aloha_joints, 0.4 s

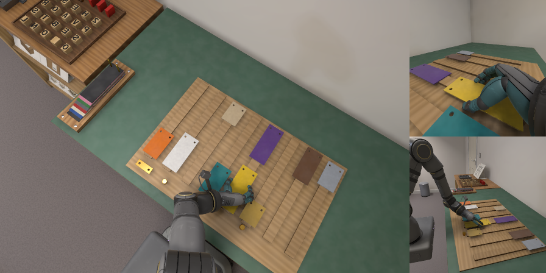R joints -18 22 13 139 81 -61 32, 444 43 872, 73 4 -69, 15 -98 10, 52, tips 13 5 105, 18 66 106, 3 72 106. Torso joints 511. Base. Camera 246 82 1702, 30 17 -94, 58 -81 4
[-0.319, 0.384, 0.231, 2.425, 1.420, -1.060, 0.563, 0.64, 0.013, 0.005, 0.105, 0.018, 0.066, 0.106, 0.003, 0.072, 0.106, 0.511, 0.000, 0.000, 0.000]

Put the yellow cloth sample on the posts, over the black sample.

[-0.307, 0.240, 0.247, 2.446, 1.511, -1.028, 0.428, 0.44, 0.013, 0.013, 0.105, 0.018, 0.065, 0.106, 0.003, 0.068, 0.105, 0.511, 0.000, 0.000, 0.000]
